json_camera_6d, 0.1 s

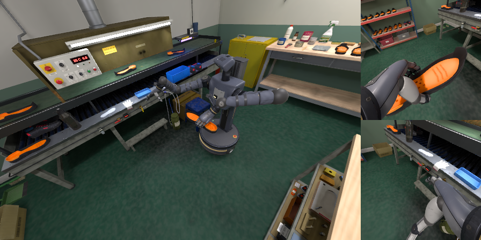R -252 -176 1165, 2 94 33, -92 -11 38, 96, tips 15 -36 106, 21 130 107, 4 131 108, -13 131 104, -31 125 83. L 156 9 941, -15 41 90, 77 -52 36, 65, tips 15 -5 124, 21 -87 126, 4 -84 126, -12 -83 121, -27 -88 110. Base. Camera 1592, -10 -71 -70
{"right": {"position": [-0.252, -0.176, 1.165], "rotation": [-0.391, 0.315, -0.865, -0.920, -0.108, 0.377], "gripper": 0.096, "thumb": [0.015, -0.036, 0.106], "index": [0.021, 0.130, 0.107], "middle": [0.004, 0.131, 0.108], "ring": [-0.013, 0.131, 0.104], "little": [-0.031, 0.125, 0.083]}, "left": {"position": [0.156, 0.009, 0.941], "rotation": [-0.621, -0.747, 0.239, 0.770, -0.523, 0.364], "gripper": 0.065, "thumb": [0.015, -0.005, 0.124], "index": [0.021, -0.087, 0.126], "middle": [0.004, -0.084, 0.126], "ring": [-0.012, -0.083, 0.121], "little": [-0.027, -0.088, 0.110]}, "base": [0.000, 0.000, 0.000]}

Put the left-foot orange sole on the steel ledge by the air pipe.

{"right": {"position": [-0.252, -0.176, 1.165], "rotation": [-0.391, 0.315, -0.865, -0.920, -0.108, 0.377], "gripper": 0.096, "thumb": [0.015, -0.036, 0.106], "index": [0.021, 0.130, 0.107], "middle": [0.004, 0.131, 0.108], "ring": [-0.013, 0.131, 0.104], "little": [-0.031, 0.125, 0.083]}, "left": {"position": [0.156, 0.009, 0.941], "rotation": [-0.620, -0.747, 0.239, 0.770, -0.523, 0.364], "gripper": 0.050, "thumb": [0.016, -0.015, 0.124], "index": [0.021, -0.080, 0.126], "middle": [0.004, -0.081, 0.126], "ring": [-0.012, -0.083, 0.121], "little": [-0.027, -0.090, 0.108]}, "base": [0.064, 0.000, -0.017]}
